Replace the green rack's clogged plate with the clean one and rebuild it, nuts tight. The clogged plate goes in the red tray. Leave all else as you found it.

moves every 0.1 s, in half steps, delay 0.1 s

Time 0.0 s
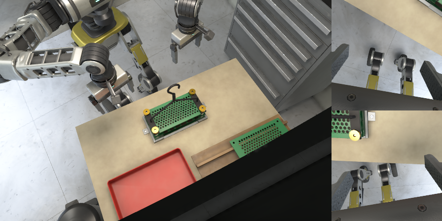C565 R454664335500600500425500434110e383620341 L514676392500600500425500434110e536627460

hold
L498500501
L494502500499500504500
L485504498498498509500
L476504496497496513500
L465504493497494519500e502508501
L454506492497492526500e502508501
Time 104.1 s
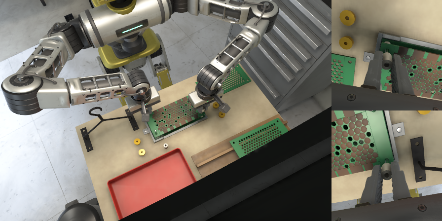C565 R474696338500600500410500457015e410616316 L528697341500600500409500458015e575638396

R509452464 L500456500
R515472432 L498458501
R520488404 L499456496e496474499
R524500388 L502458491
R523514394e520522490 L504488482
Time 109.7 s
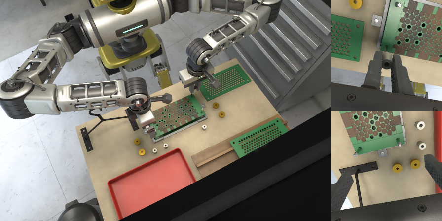C565 R478686325500600499542500409110e405620314 L521687357500600500409500458015e577634402

R569506539 L566494414
R567508540 L569506411e490504478
R562508539 L560524422e489510476
R559506534 L548544439e489516476
R545504527 L528570466
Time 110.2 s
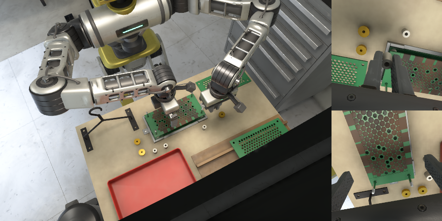C565 R496688336500600500542500409110e426619316 L538689335499600500409500458015e575635397

R529502517 L509590487
R515500508 L499592498
L500580500
L500554500
L498530501
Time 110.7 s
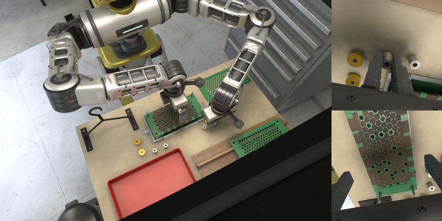C565 R501688339500600500542500409110e433620318 L540711332500600500409500458015e575645395

L498512501
hold
hold
L500500500500500500515
hold
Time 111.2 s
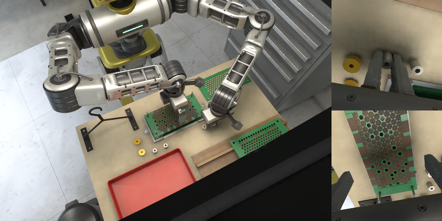C565 R501688339500600500542500409110e433620318 L540713332500600500409500458020e574647395

hold
hold
R500502500 L500496500
R500514500 L500476500
R500528500 L504452499500504500500
R499542502 L524440489500524500500
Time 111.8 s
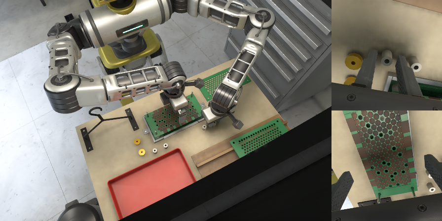C565 R501691339500600500542500409110e433621318 L540710332500600500409500458030e575646395

R499552502 L546440479500548500500e501468502
R500554500500498500500 L566456470502570499500
R500548500 L581472462502586499500
R500534500 L586482458500594500500
R500522500 L587484460500594500500
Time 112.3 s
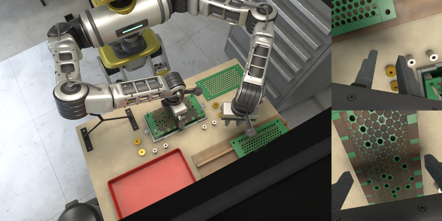C565 R501704339500600500543500410110e435627317 L557697324500600501401500515030e574640395

R500514500e505498503 L585482461499592498500
Re505496503 L583482461499590498500
L579482462498584499500
L563488471498568499500
L542494480499548498500
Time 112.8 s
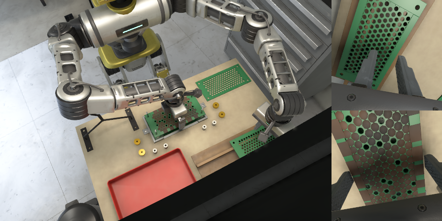C565 R501706339500600500543500410110e436628317 L579693314499600500444500583030e569640387

L520496488499524498500
L505498497
hold
hold
R500500500500500500460 L499500498500500500540
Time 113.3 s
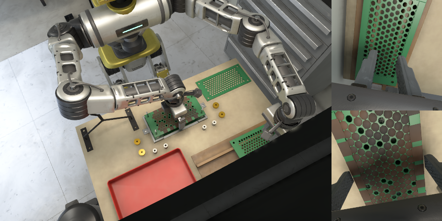C565 R501706339500600500543500410110e436628317 L583692313500600500458500591030e566640383

R500500500500500500460 L499500498500500500540
R500500500500500500460 L500500500500500500540
R500500500500500500490 L500500500500500500540
R500500500500500500490 L500500500500500500538
R500500500500500500490
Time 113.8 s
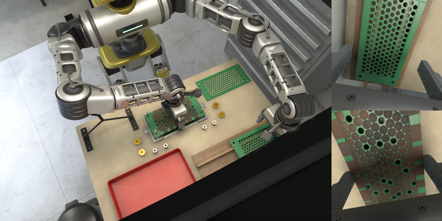C565 R501706339500600500543500410105e436628317 L583692312500600500458500591109e565640382

R500496500 L500502500
R500480500 L500506500
R500462500 L502512499
R500454500 L502518499
R499450498 L499524498
